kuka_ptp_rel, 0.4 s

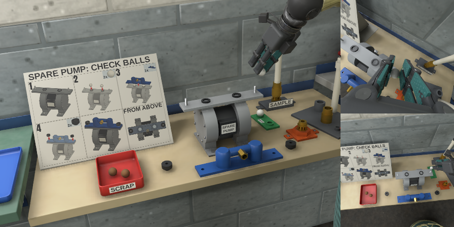R joints 136 30 68 126 89 58 81, 618 51 1039, 52 23 -82, 31 -95 -7, 23. Torso joints 485. Camera -312 551 1406, 87 -19 -45, -25 -96 -8

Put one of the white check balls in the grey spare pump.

PTP_REL {A1 -1.01, A2 -7.13, A3 1.65, A4 -1.33, A5 -1.05, A6 -0.50, A7 4.04}
GRIP(14.4)
